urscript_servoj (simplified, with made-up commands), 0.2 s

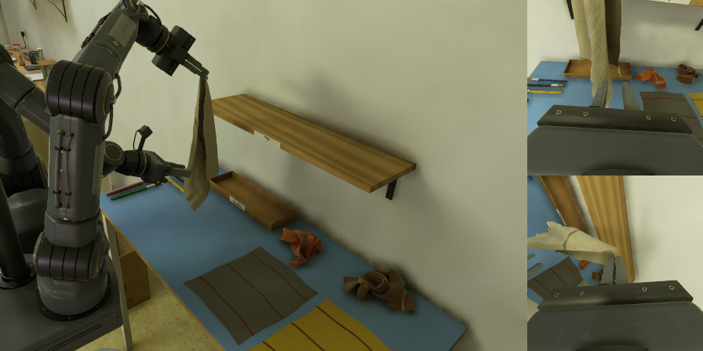R joints -54 19 -4 71 -56 78 -31, 494 -36 523, 77 -16 -62, 60 -13 79, 2. L joints 82 -38 133 125 87 -34 -46, 416 -49 256, 91 -5 -41, -5 -100 0, 26. Torso joints 523. Base. Camera -74 -911 784, 60 64 -48, 75 -66 6
right: servoj([-0.9477, 0.3278, -0.0614, 1.2331, -0.9846, 1.3667, -0.5406])
right: rq_move(250)
left: servoj([1.4285, -0.6694, 2.3248, 2.1808, 1.5141, -0.5875, -0.7998])
left: rq_move(194)
set_torso([0.523])
set_base([0.000, 0.000, 0.0000])

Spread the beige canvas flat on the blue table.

right: rq_move(255)
left: servoj([1.4325, -0.7204, 2.3483, 2.1236, 1.6415, -0.6199, -0.8611])
